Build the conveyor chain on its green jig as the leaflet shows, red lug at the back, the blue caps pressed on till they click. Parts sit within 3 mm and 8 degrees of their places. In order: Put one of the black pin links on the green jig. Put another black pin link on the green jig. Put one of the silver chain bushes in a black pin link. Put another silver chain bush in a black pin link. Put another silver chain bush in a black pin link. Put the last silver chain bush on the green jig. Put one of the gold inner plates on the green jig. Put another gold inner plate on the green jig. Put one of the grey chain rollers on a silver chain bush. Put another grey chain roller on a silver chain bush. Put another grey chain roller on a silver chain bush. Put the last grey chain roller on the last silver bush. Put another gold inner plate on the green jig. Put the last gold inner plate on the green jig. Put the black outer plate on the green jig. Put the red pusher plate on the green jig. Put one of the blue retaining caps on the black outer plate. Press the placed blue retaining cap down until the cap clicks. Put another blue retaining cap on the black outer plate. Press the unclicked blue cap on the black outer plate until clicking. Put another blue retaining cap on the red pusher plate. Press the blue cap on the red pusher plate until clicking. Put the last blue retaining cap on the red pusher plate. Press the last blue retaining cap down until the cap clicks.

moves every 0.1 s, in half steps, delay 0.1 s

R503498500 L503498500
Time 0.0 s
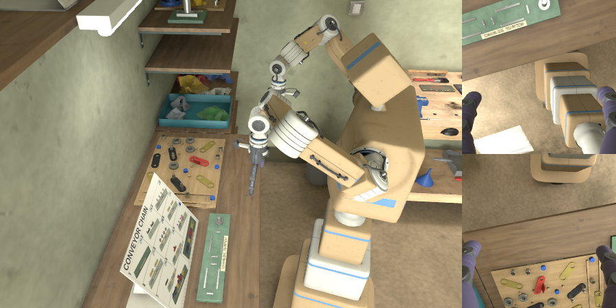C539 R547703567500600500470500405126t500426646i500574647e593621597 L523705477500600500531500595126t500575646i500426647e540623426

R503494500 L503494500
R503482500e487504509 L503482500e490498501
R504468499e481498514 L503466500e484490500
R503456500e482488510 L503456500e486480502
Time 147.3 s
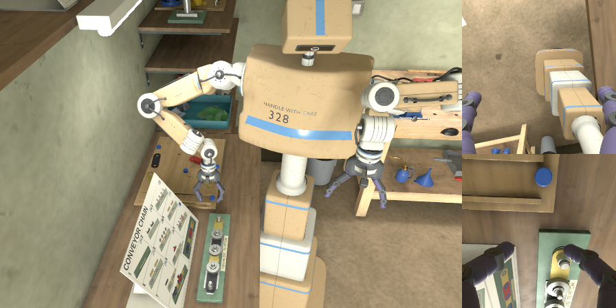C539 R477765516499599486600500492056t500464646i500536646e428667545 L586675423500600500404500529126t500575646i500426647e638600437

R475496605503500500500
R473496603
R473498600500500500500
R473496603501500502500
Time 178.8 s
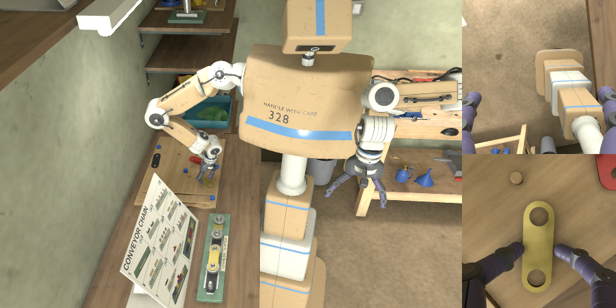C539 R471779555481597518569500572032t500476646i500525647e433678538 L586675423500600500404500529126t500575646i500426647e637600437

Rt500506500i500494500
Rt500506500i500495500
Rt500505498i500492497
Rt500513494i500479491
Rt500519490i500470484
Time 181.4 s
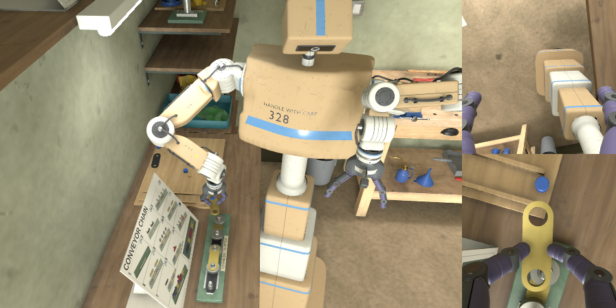C539 R484764503496597526599500514018t500482646i500517647e443670497 L586675423500600500404500529126t500575646i500426647e638600437

R519498433499522498500t500517493i500474488e524482463
R514500446497518500500t500519491i500471485e520490474
R511502458497514500500t500521490i500468483
R508504472500510500500t500524488i500465480
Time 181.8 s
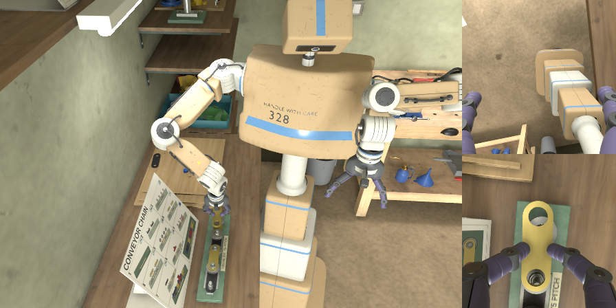C539 R488765488501597526600500497018t500482646i500517647e448667489 L586675423500600500404500529126t500575646i500426647e638599437

R505506482500508500500
R503504492
hold
hold
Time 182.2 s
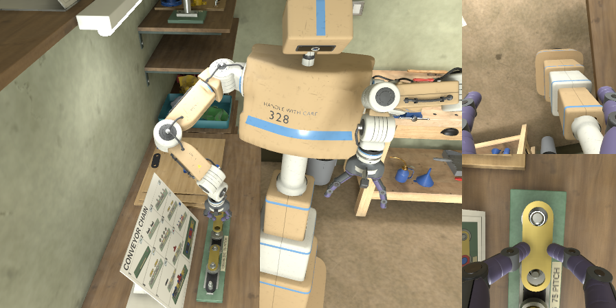C539 R488766485502597526600500493018t500482646i500517647e450667488 L586675423500600500404500529126t500575646i500426647e638599437

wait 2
R500498500
R500498497
R502498499
R503498500
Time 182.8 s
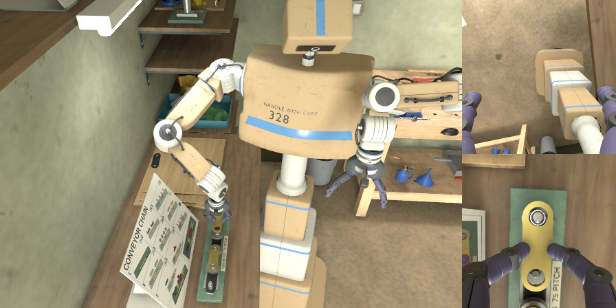C539 R488766484502597526600500493018t500482646i500517647e450667488 L586675423500600500404500529126t500575646i500426647e638599437

hold
hold
R497508503499502498500
R497518503
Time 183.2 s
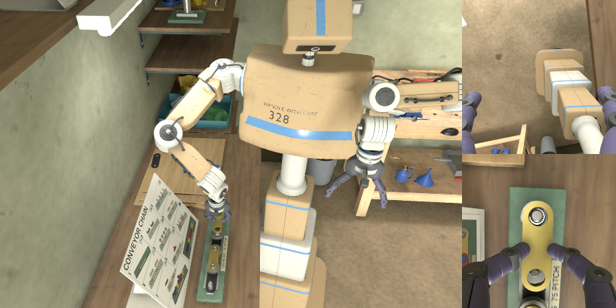C539 R488767484502597526600500493018t500482646i500517647e450668488 L586675423500600500404500529126t500575646i500426647e638599437

R498518504
R500514503
R501510502
R501508502
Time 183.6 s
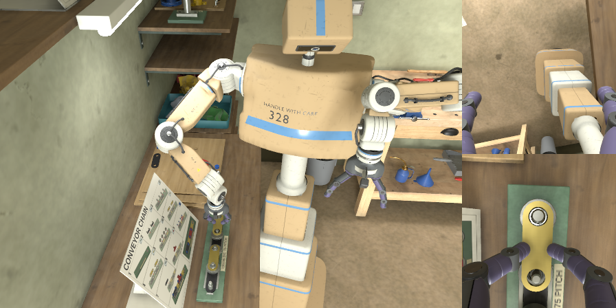C539 R488771484503597525600499492018t500482646i500517647e451670489 L586675423500600500404500529126t500575646i500426647e638599437

R501506502
R501504502
hold
hold
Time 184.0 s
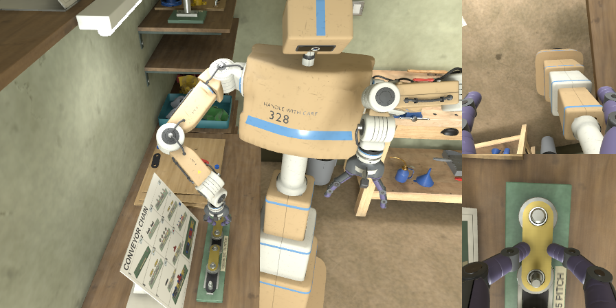C539 R488773484503597525600499492018t500482646i500517647e451671489 L586675423500600500404500529126t500575646i500426647e638599437

Rt500523489i500466481
Rt500516493i500474487
Rt500503498i500493496
Rt500494500i500507499
Rt500492500i500509500
Ri500511501
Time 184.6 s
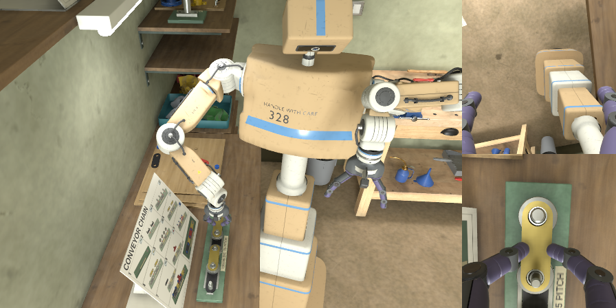C539 R488773484503597525600499492022t500479646i500518646e451671489 L586675423500600500404500529126t500575646i500426647e638600437

Rt500497500i500505500
hold
hold
hold
R498474504
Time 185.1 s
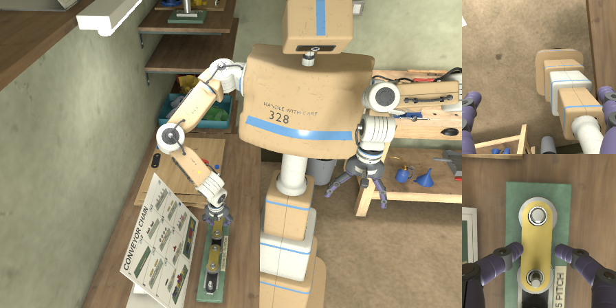C539 R488773484503597525600499492035t500474646i500525646e451671489 L586675423500600500404500529126t500575646i500426647e638599437

R494452511
R472458541497500500500t500503499i500495499
R451472572496498501500t500499500i500501500
R439486588496498501500t500503499i500496499
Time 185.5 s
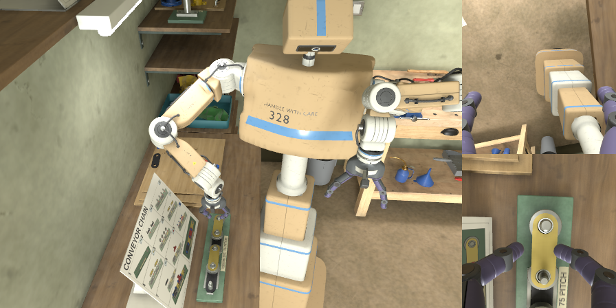C539 R484765490503597523600499492031t500476645i500523646e446667492 L587675422500600500404500529126t500575646i500426647e638599437

R436496591494498500500t500499501i500501501
R436498591494498500500i500501501
R439498591496498501500t500499501e450474597
R437498589496498501500e458468601
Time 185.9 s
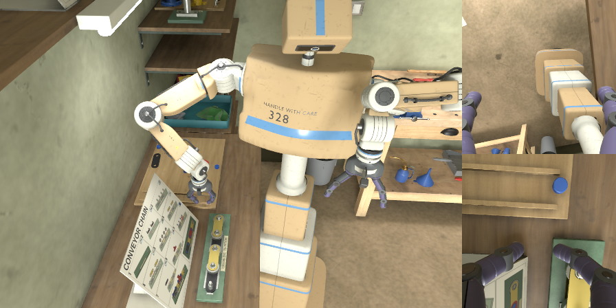C539 R468765511502598519600499494033t500475646i500524647e429662517 L586675423500600500404500529126t500575646i500426647e638600437

R437496589494498500500
R437496589493498501500
R437498592493498501500
R437498589494498500500
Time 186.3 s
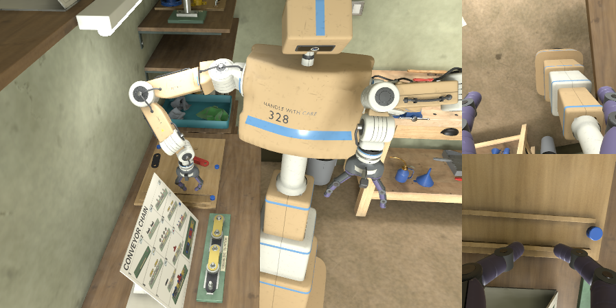C539 R454765531501599515600499496033t500475646i500524647e423653542 L586675423500600500404500529126t500575646i500426647e638600437

R439496588494498500500
R439496588493496501500
R439496588493496501500
R439496588493498501500
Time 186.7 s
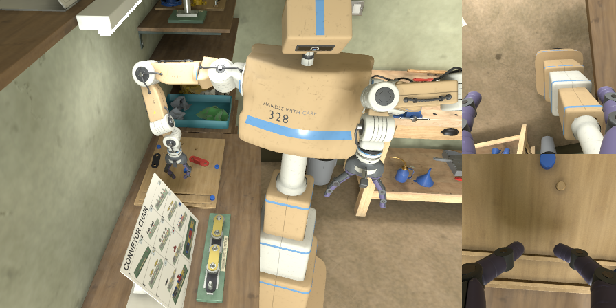C539 R439765550501599511600499498033t500475646i500524647e426643560 L586675423500600500404500529126t500575646i500426647e638600437

R439496588493498501500
R439496588493498501500e505478512 Le497500500
R439496591494498502500e500490497
R437496592494498502500e495504491
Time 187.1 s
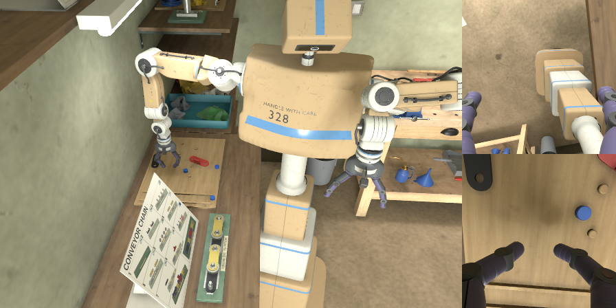C539 R427765567501600507600499499033t500475646i500524647e427638565 L586675423500600500404500529126t500575646i500426647e638600437

R438498587493498501500e494524484
R437502589493498501500e495546483
R442506583494498502500e502566490 Le498504501
R456512565494498502500e511572504
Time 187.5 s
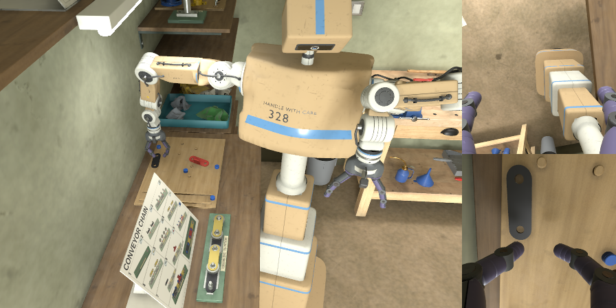C539 R411766588500600502600500501033t500475646i500524647e426647561 L586675423500600500404500529126t500575646i500426647e638600437

R473516545e516566512
R489512523
hold
hold
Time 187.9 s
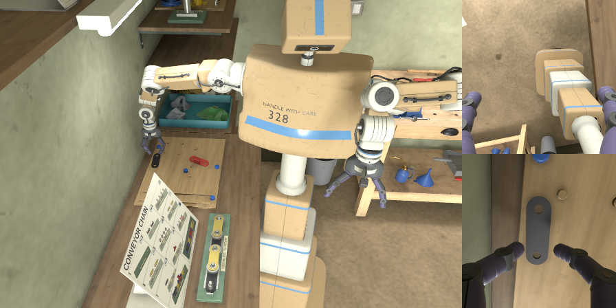C539 R407768594500600500600500502033t500475646i500524647e429656563 L586675423500600500404500529126t500575646i500426647e638600437

hold
hold
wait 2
R504498499
hold
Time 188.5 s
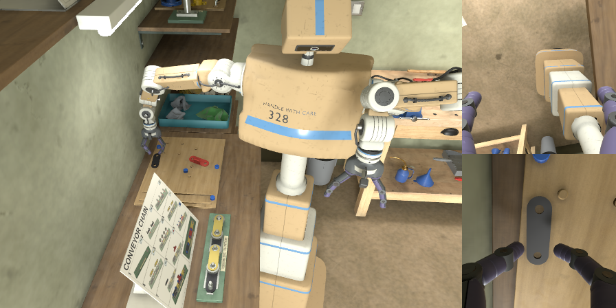C539 R407768594500600500600500501033t500475646i500524647e429656563 L586675423500600500404500529126t500575646i500426647e638600437

R503496500
hold
hold
R503510503
R503524503
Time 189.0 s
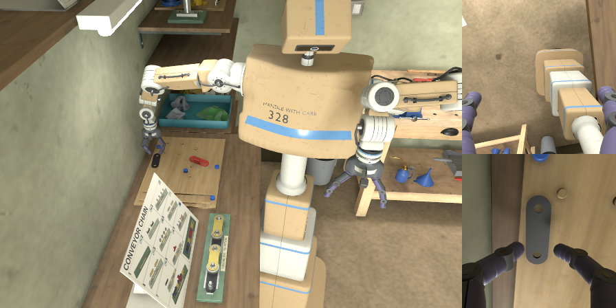C539 R407768593500600500600500501033t500475646i500524647e428656563 L586675423500600500404500529126t500575646i500426647e638600437

R501536502
R500536503500500500500
R503528503
R504518502
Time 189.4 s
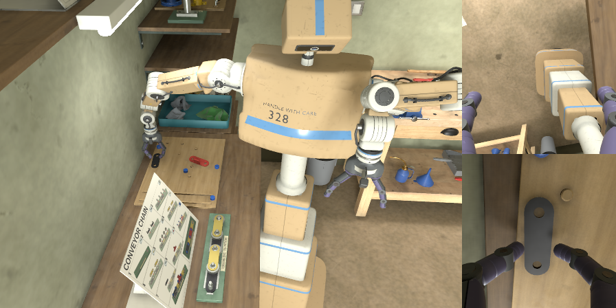C539 R407776594500600500600500502033t500475646i500524647e432664565 L586675423500600500404500529126t500575646i500426647e638600437

R503508500
hold
hold
Rt500506500i500494500
Rt500503499i500496499
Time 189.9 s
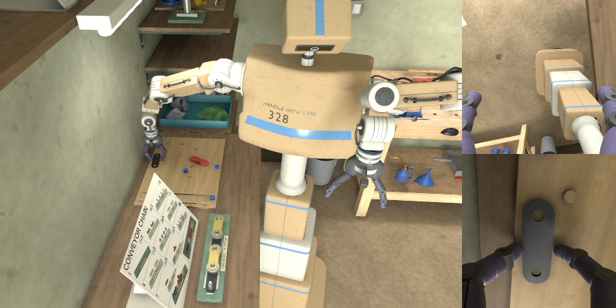C539 R407779594500600500600500501033t500475646i500524647e434668565 L586675423500600500404500529126t500575646i500426647e638600437

Rt500507498i500489497
Rt500508497i500488496
Rt500508498i500489497
Rt500507498i500490497
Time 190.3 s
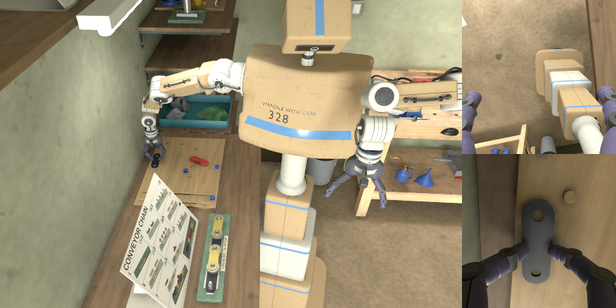C539 R407779594500600500600500501019t500481645i500517645e434668565 L586675423500600500404500529126t500575646i500426647e638600437

Rt500508497i500489496
Rt500509497i500487495
Rt500510497i500486495
Rt500511496i500485494
Ri500483493
Rt500512495
Rt500513495i500481492
R503494500t500514494i500480491
R501478502t500515494i500479491
R503456497i500477490
R518438479t500517493i500476489
